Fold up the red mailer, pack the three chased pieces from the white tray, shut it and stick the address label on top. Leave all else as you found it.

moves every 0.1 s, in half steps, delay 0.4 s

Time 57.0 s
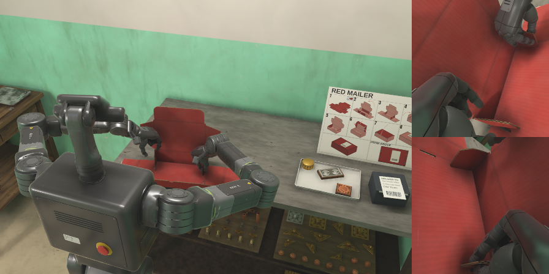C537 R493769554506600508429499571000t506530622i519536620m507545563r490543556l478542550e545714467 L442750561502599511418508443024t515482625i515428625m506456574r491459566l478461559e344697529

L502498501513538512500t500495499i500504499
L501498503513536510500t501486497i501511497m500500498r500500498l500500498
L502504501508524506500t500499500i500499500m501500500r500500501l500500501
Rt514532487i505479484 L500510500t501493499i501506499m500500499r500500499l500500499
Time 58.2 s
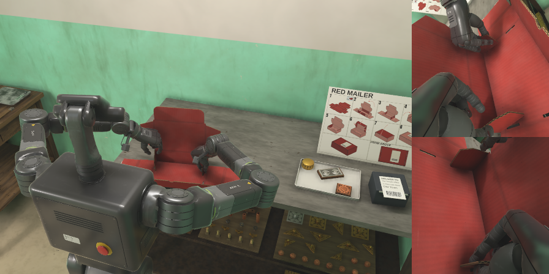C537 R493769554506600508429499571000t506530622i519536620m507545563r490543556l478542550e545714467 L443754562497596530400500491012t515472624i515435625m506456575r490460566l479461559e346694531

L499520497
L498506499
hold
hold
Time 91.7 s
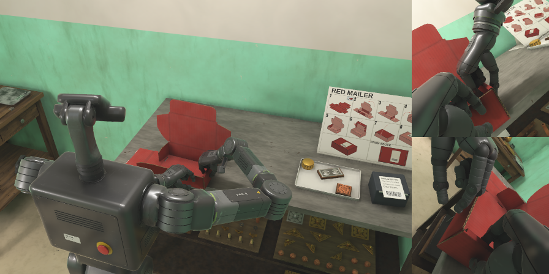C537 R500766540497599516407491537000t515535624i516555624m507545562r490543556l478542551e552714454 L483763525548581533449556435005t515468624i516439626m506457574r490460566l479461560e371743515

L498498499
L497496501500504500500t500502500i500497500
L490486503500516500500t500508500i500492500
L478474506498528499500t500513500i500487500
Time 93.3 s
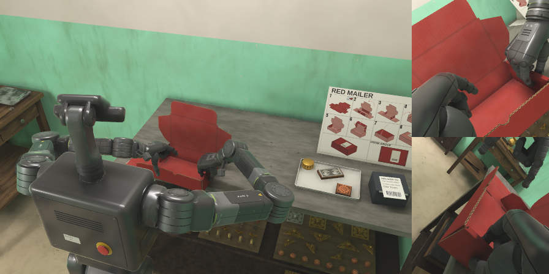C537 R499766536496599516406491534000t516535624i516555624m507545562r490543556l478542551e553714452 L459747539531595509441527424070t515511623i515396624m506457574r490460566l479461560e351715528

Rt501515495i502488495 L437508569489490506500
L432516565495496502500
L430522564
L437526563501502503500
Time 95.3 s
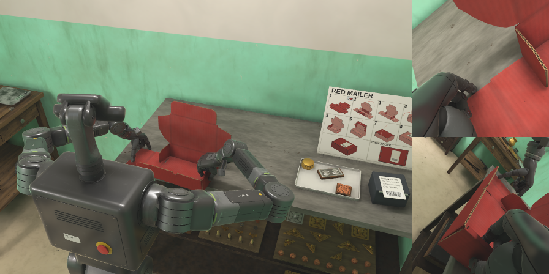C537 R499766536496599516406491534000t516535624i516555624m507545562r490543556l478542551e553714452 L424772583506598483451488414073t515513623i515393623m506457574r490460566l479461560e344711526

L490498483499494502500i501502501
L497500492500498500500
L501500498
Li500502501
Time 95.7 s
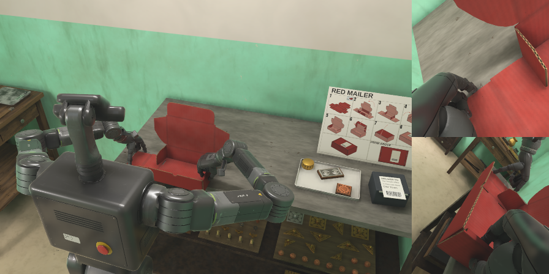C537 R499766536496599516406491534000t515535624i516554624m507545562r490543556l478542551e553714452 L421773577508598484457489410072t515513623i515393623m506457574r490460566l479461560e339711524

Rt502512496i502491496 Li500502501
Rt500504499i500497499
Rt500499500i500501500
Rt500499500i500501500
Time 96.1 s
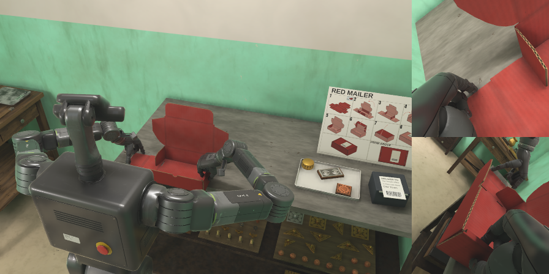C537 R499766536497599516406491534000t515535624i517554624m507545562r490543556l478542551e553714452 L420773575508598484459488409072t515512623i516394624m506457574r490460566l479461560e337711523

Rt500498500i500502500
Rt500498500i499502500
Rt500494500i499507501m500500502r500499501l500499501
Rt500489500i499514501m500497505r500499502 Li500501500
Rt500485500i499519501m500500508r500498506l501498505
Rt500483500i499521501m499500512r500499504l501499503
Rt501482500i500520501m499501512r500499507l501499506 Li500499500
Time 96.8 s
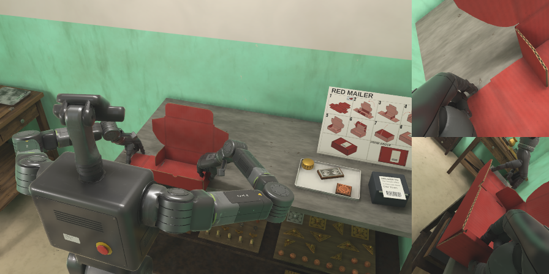C537 R499766536496599516406491534005t514532624i516557624m507545562r490543556l478542551e553714452 L420773575508598484459489409072t515512623i515395624m506457574r490460566l479461560e337711523

Rt501482500i500518500m499501510r500499505 Li500498499
Rm500502510l500499504 Li500497499
Rm500502510l500500502
Rm500502511r500500501
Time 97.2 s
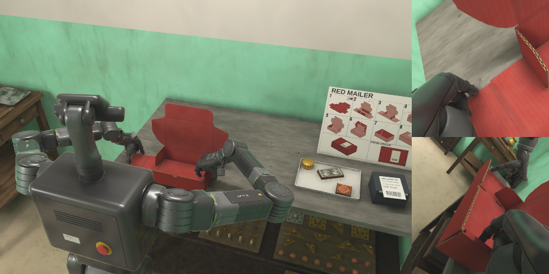C537 R499765536496599517406491534032t514515624i515580625m506543568r490541561l478540555e553714452 L420772575508598484459489409071t515512623i515397625m506457574r490460566l479461560e337711523

Rm499503511 Li500498499
hold
hold
Rm500504510
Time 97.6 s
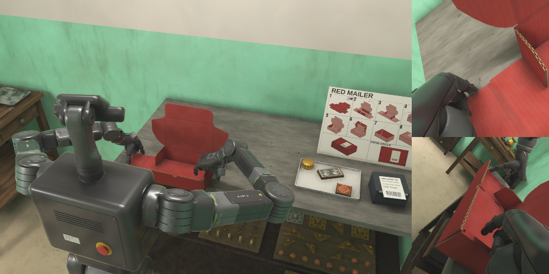C537 R499764536496598517407490534054t515499624i515594625m506542572r490540565l478539559e553714451 L420772575508598484459488409071t515512623i515395624m506457574r490460566l479461560e337711523

Li501497499
hold
Rm500503509
R498510499m500503508 Li500497499
R498490499
R499466502497500497500 L499496502
R500446504m499503504 L500482506
R495438507499500497500m500499495e505466515 L500468506
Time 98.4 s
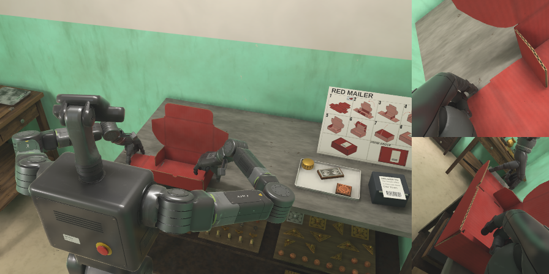C537 R499764536496598517407490534054t515499624i515594625m506543575r490540566l478539559e553714451 L420772575508598484459488409072t515512623i515395624m506457574r490460566l479461560e337711523

R468448515500500496500m500498494e493474534 L499464491507492494500i500501500
R440462531500500494500m500498494e475486555 L499470471512486486500i500502501e466492482
R426482543501500492500m500498496e461492568 L499476461511488485500
R426500548501502492500 L498480458509490489500
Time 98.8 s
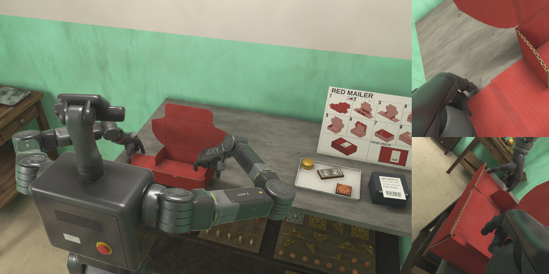C537 R500758537497599516406492534056t515499624i515594625m506546582r490540566l478539559e554711452 L420771576508598483459488409073t515512623i515392623m506457574r490460566l479461560e337711523

R444534537501502492500 L496486457505494493500
R467564523 L497492455
R485584509 L497494455500500500500
R497584501 L500494457
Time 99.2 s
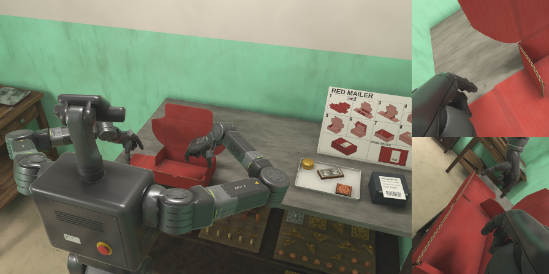C537 R489750543502599516406496534055t515499624i515594625m506544576r490540566l478539559e550707463 L420765572516598491465497406072t515512623i515394623m506457574r490460566l479461560e332709520

R502562496 L513496462
R502536496 L527498470
R501524498 L538496481
R501524498e497504501 L539498488
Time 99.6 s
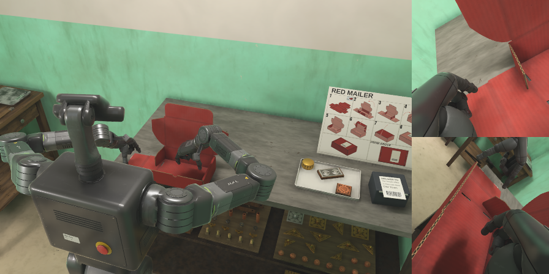C537 R481763550506599516406500535054t515499624i515594625m506543574r490540566l478539559e542712470 L419763563520598494468500405072t515512623i515394624m506457574r490460566l479461560e327709516

R502516496 L525498493
hold
Rt500503500 L502498501
hold
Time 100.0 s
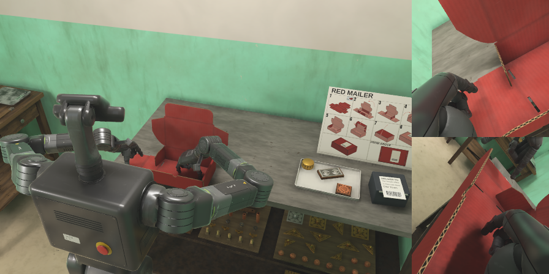C537 R481773549505599516406499535055t515499624i515594625m506543574r490540566l478539559e541717470 L424763557520598494468500405072t515512623i515394624m506457574r490460566l479461560e329711518

Rt500503501
hold
Rt501504501i501500501
L504500500
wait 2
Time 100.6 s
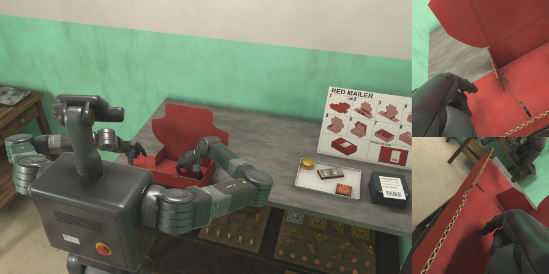C537 R480773549506598517407500536056t515498624i514595625m506543574r490540566l478539559e541716470 L427763556520598494468500405072t515512623i515394624m506457574r490460566l479461560e332712519

Rt501507501i501495501m500500499r500500499l501500499
Rt501511501i501490501m500500497r500500497l501500497 L500498500
Rt501515501i501486501 L506500511
Rt501516501m500500497r500500497 L519502534500498500500
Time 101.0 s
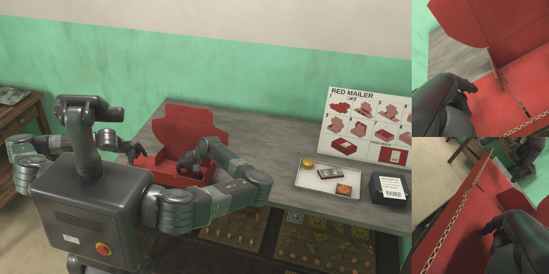C537 R481773549506598517407500536055t515498624i515595626m506543574r490540566l478539559e541716470 L427763556520598494468500405072t515512623i515394624m506457574r490460566l479461560e332712519

Rm500500497r500500497l500500498 L531504545
Rt501510500i501492500m500500497l501500498 L536502545e540500523
Rt501506500i501496500m500500497r500500497l501501498 L542500530e540500523
Rt501504500i501498500m500500497r500500497l500501498 L548500505t501498501
Rt501502500i501500500r500501498 L552502485
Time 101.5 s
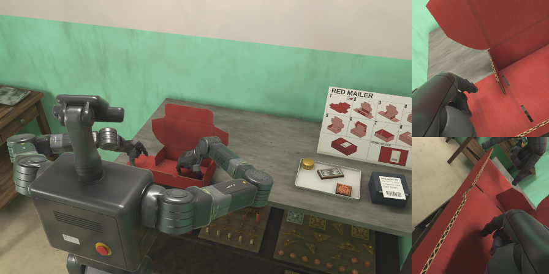C537 R480773549506598517406499535050t514502625i514590626m506543571r490540563l479539557e541716470 L429763559520598494468500405072t515513623i515394624m506457574r490460566l479461560e334713521

Rt501501501i500501500m500501499r500502499 L555498477t502498501
Rt501500501i500502500m500501501r500501501l500500501 L556498475
Rm500500503r500500502l500499502 L557500476t503499500
Rt501499500i500503500r500499503l500499503 L559500477
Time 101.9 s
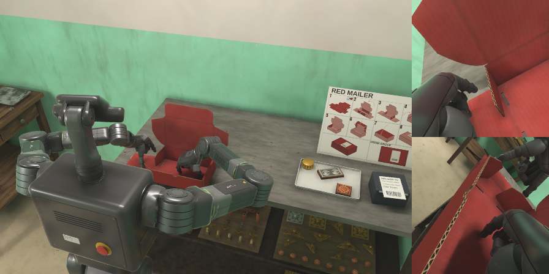C537 R480773550505598517406499535049t514502624i515589626m506543568r490540560l479540554e541716470 L437764565520598493469500405073t514513622i515394624m506457574r490460566l479461560e343714525

Ri501504500m500500503r500500503 L561500478t507501500e551504512
Rm500500502l501500502 L540486486t505503500
Rt501498500m500500502r500500502 L508462497t503503499i501498499
Rm500500502 L481446505t501503499
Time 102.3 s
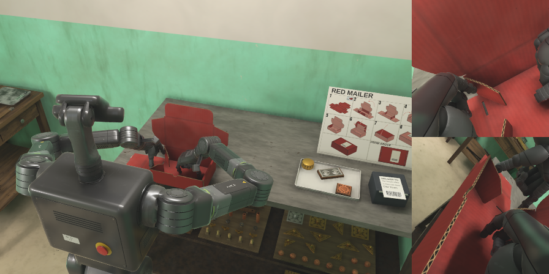C537 R480773550506598517406499535049t514502625i514588626m506544568r490541560l478540554e541716470 L448763560519598494469500405069t511510623i514395624m506457574r490460566l479461560e353717528

Ri500502500l500500501 L470442509
Rr500500501 L475456509t499501500
L488480504t498500500
hold
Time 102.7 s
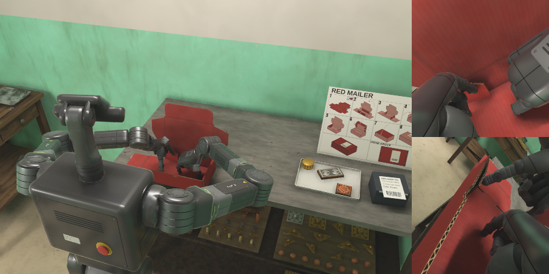C537 R481773550506598517407499536049t514503625i515591626m506544571r490541563l479540557e541716470 L457760557520598494469500405070t518511624i515396624m506457574r490460566l479461560e360716530

Rm500500501 Lt498500500
Li500501501
Rm501500500
Rt502499500i501501500m500500499
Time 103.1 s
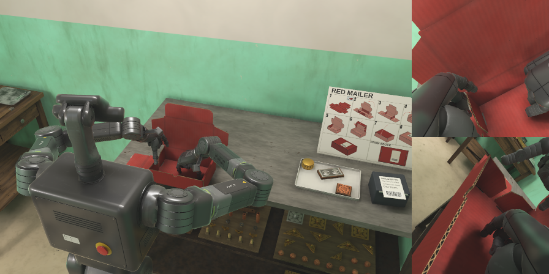C537 R480773550506598517406499535049t514502625i514590626m506544572r490541564l479540558e541716470 L452751558520598494469500405072t517513623i516394623m506457574r490460566l479461560e356712530

Rr500500499
Rt501499500m500500499l500500499 L487498499503506499500t500495501i499504501
L461494499506520496500t500490502i499510502
Ri500502499 L439490496509532495500i500508501
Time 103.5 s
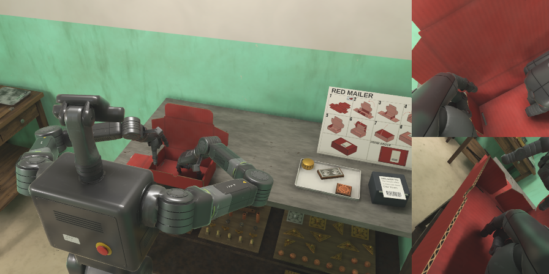C537 R480773550506598517406499535050t514502625i514591626m506544573r490541564l479540558e541716470 L452751558520598494469500405072t515513623i516394624m506457574r490460566l479461560e356712530

Rt501498500 L431488495510536496500t500494500i500506500
Rl500500501 L432490496511536494500t500496500i500504500
Rm500500501r500500501 L434490497509538493500t500497500e414468456
L434490497509538495500i500504500
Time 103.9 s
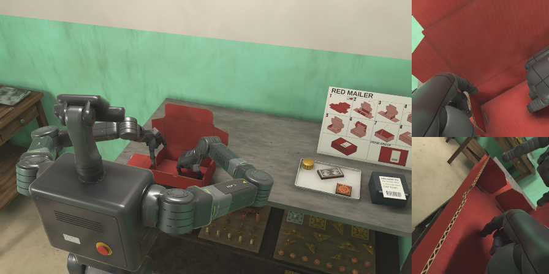C537 R480773550506598517407499535050t514503625i515591626m506544572r490541564l479540557e541716470 L448751558520598494463503407065t515508624i515399625m506457574r490460566l479461560e350711529

L434490497509536495500t500492501i500510501m500500498r500499499l500500498
L436494493509534493500t500499500i500501500m499500500r500500501l500501500
L439500490513534490500i500498500m500500501r500500501
L450508486514532486500i500495499m500500501
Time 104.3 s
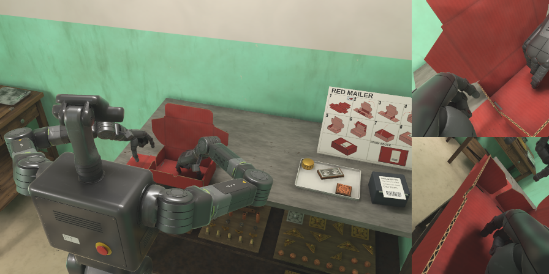C537 R480773550506598517407500535050t514502625i514591625m506544572r490541564l478540558e541716470 L433749558523597496439512422054t515501625i515407625m506457574r490460566l479461560e331706520

Ri501503500 L460522481515526480500
L468530478516520476500
L474530479514516476500e473522454
L478528480514516477500e481536457
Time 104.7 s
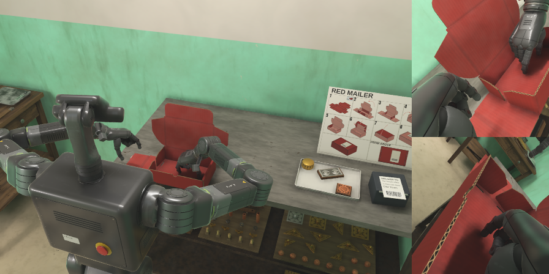C537 R480773550506598517406500535050t514502625i514591625m506544573r490541564l478540558e541716470 L419748556528596498422521442049t515498625i515410626m506457574r490460566l478461559e317701509

L480528481515516478500e486540460
L479530478515516478500
L481536477514514476500
L484544476515510469500
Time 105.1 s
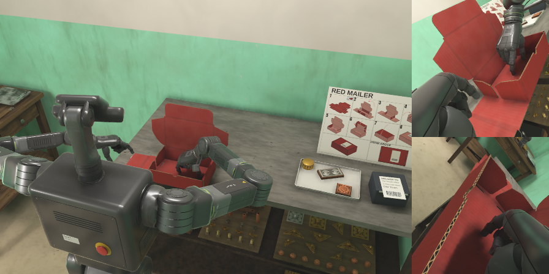C537 R480773550506598517406500535051t514502625i515592625m506544573r490541564l478540558e541716470 L411753552543590503419540458052t515499625i515408625m506457574r490460566l478462560e309702499

L489554478516504466500e515602437
L497560481514496467500e532624422
L501566481510490465500e552630415
L505566483509486467500e570622414
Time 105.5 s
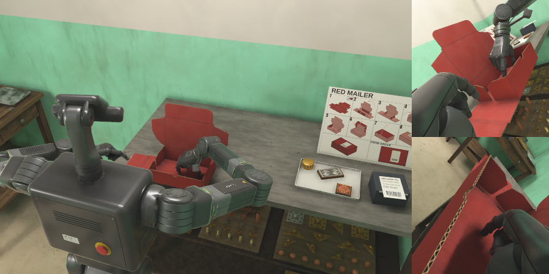C537 R480773550506598517407500535051t514502625i515592625m506544573r490541564l478540558e541716470 L407759548558581507423558472052t515499625i515408625m506457574r490460566l478462560e307711491

L509568484510484470500e584612416
L512568487509478473500e596598420
L513562490507474477500e602582425
L513558495508470482500e606566431
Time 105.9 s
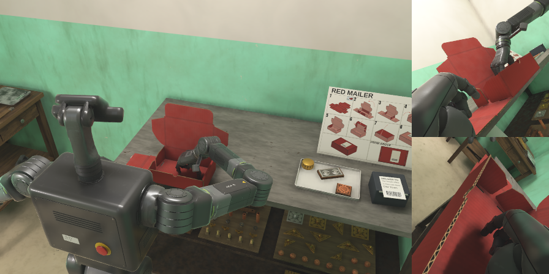C537 R480773550506598517407500536051t514502625i515592625m506544573r490541564l478540558e541716470 L406771544577562516442578478052t515499625i515408625m506457574r490460566l478462560e313736475

L512546498505472489500e590546450
L509524499
L504504502500496500500
L501500503500500500500
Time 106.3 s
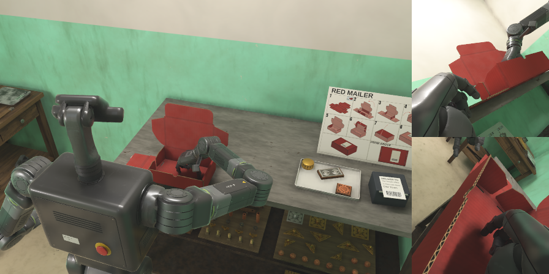C537 R480773550506598517407500536051t513502625i515592625m506544573r490541564l478540558e541716470 L407785541584543532463590476052t515499625i515408625m506457574r490460566l478462560e333757457

hold
R505516498
hold
hold
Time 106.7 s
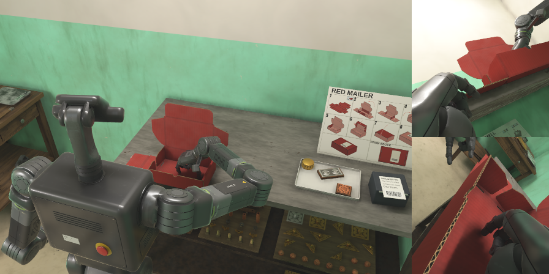C537 R480773549506598517407500535051t513502625i515593625m506544573r490541564l478540558e540716470 L408791541582538544471592474052t515499625i515408625m506457574r490460566l478462560e345763450

L503498503
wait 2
L501500503
hold
L502500505
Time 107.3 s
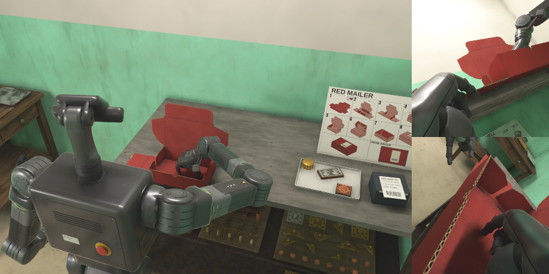C537 R480773549506598517406500535051t513502625i515593625m506544573r490541564l478540558e540716470 L408791541582537544472592474052t515499625i515408625m506457574r490460566l478462560e345763451

L509498521e514508512
L514498538e530514527
L517498548e537514537
L517496548e535510536
L508476529499500502500
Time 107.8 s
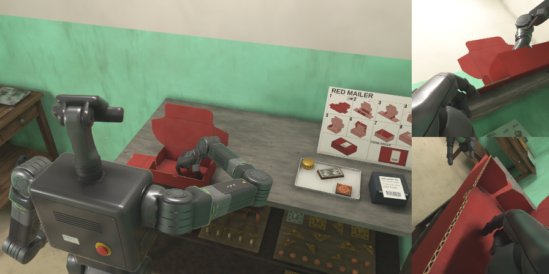C537 R480773549506598517406500535051t513502625i515593625m506544573r490541564l478540558e540716470 L409791542582537544471592474052t515499625i515408625m506457574r490460566l478462560e345763451

L498454510498500504500
L497446501499504508500
L506446502500508511500i500499500
L509448504501510513500
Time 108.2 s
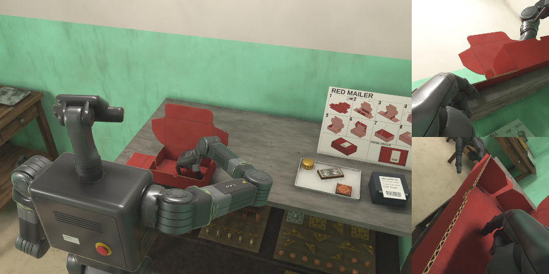C537 R480773550506598517406500535051t513502625i515593625m506544573r490541564l478540558e540716470 L412789552582537543472592474051t515499625i515408625m506457574r490460566l478462560e352766458

L509452504501510513500i500498500
L507466503501506509500i500498500
hold
Li500498500
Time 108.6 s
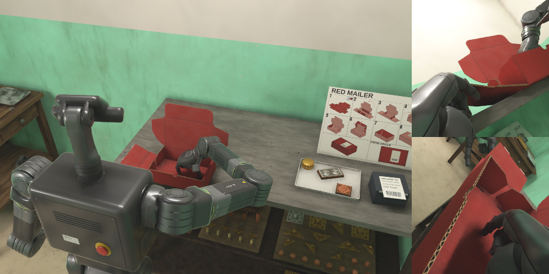C537 R480773550506598517406500535051t513502625i515593625m506544573r490541564l478540558e540716470 L412778552581543540465590475051t515499625i515409625m506457574r490460566l478462560e346764458

Li500498500
hold
hold
R505518498 L514472502500510511500t500496500i500504500e465480527
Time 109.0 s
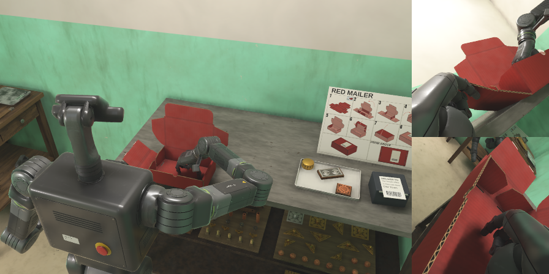C537 R480773550506598517406500535051t513502625i515593625m506544573r490541564l478540558e540716470 L413773552580547537459588477052t515499625i515408626m506457574r490460566l478462560e340761460

R505520498 L529446503500520522500t500491500i500510500e440460557
R505522498 L539436505498524525500t500490500i500510500e439450574
R505524498 L548438505500524526500t500490500i500510500e450446583
L557444504501522524500t500490500i500511500e466446588
L564450503499522523500t500491500i500505500
